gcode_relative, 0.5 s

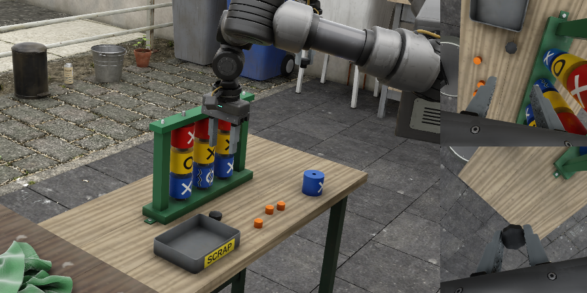R 445 -233 328, 0 0 -100, 75 66 0, 29. L 524 206 201, 0 0 -100, 96 -29 0, 50. Base. Camera 56 1536 783, 31 -87 -38, -93 -36 6

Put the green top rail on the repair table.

T1 G91 G1 X-0.2 Y-0.3 Z0.1 A0.0 B0.0 C0.0 S18.3
T2 G91 G1 X46.5 Y-55.1 Z79.1 A0.0 B0.0 C0.0 S62.3
